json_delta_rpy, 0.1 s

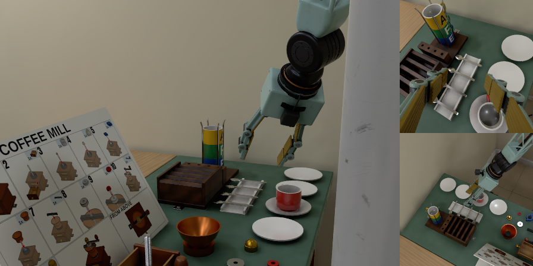R 872 220 127, 53 25 -81, 11 -97 -23, 86. Base. Camera -204 278 454, 96 9 -25, 9 -100 -1

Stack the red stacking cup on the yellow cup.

{"arm": {"position": {"x": -8.2, "y": -7.3, "z": -1.5}, "rotation": {"roll": 0.0, "pitch": -2.1, "yaw": 0.5}}}
